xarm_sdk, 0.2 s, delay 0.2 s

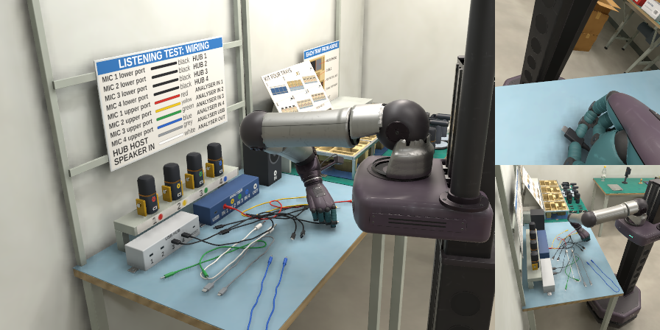R 245 -283 -3, -15 -8 -98, -44 90 0, 1, tips 20 35 106, 19 56 109, 6 45 63, -10 43 56, -22 41 51. Base. Camera 93 1106 729, 27 -90 -35, -96 -27 -4
arm.set_servo_cartesian([245.0, -283.0, -3.2, -179.8, -10.1, -153.9])
arm.set_gripper_position(6)
arm.move_thumb(19.7, 34.6, 106.4)
arm.move_index(18.5, 55.8, 108.6)
arm.move_middle(6.3, 44.7, 63.2)
arm.move_ring(-9.8, 42.7, 55.6)
arm.move_little(-21.9, 41.4, 50.8)
base.move(0.0, 0.0, 0.0)

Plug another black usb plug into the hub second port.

arm.set_servo_cartesian([245.2, -283.2, -3.3, -179.7, -10.0, -153.9])
arm.set_gripper_position(130)
arm.move_thumb(17.7, 26.2, 107.0)
arm.move_index(17.6, 67.1, 107.6)
arm.move_middle(6.3, 44.4, 69.8)
arm.move_ring(-9.8, 41.1, 61.0)
arm.move_little(-21.5, 39.7, 55.8)
